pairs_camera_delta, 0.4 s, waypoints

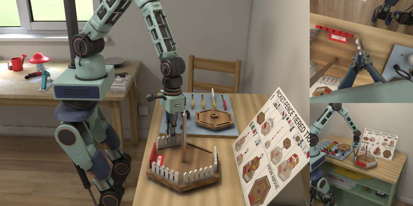R 61 130 1228, -1 92 40, -36 -38 85, 6. Base. Camera 701, -2 -91 -41

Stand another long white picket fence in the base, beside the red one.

position x=+1 y=+5 z=+2 rotation rx=+0.1 ry=+0.3 rz=-0.7 grip=-6 | base forward=+0 left=+0 turn_left=+0.0
